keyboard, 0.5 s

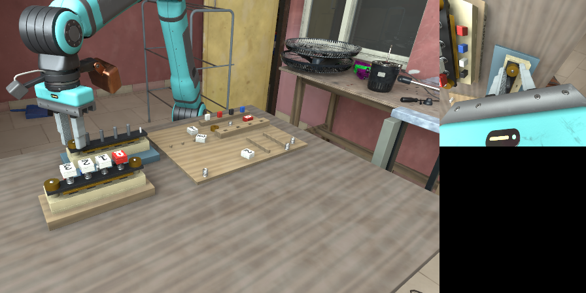R -300 324 612, 0 100 0, -91 0 40, 29. Camera 402, 2 47 88, 100 -5 0

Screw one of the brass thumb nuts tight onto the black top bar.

> a1 w1 e9 x9
